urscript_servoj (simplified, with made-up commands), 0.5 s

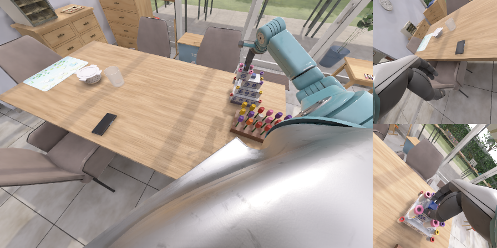R joints 13 64 11 87 36 -81 45, 427 -655 279, -1 0 -100, 57 -82 -1, 21, tips 15 29 124, 21 65 125, 4 66 125. L joints 52 93 -52 123 71 -52 32, 419 401 319, 0 0 -100, -99 10 0, 41, tips 15 -19 124, 21 -75 126, 4 -75 125. Torso joints 388. Base. Head -34 57. Camera 100 -40 671, 45 -31 -84, -57 -82 0
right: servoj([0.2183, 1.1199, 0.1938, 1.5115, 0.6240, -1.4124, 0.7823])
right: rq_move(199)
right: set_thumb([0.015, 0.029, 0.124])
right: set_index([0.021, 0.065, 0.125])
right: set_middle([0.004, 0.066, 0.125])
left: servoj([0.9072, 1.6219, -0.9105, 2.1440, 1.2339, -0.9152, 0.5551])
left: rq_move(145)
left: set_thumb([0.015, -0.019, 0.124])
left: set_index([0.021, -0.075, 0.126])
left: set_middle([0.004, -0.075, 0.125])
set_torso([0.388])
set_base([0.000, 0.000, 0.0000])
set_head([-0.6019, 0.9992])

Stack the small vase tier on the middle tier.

right: servoj([0.3965, 1.1742, 0.1417, 1.1352, 0.7075, -1.2409, 0.4947])
right: rq_move(237)
right: set_thumb([0.016, 0.041, 0.120])
right: set_index([0.021, 0.056, 0.123])
right: set_middle([0.004, 0.062, 0.124])
left: rq_move(144)
left: set_index([0.021, -0.076, 0.126])
left: set_middle([0.004, -0.076, 0.125])
set_head([-0.6007, 0.9992])
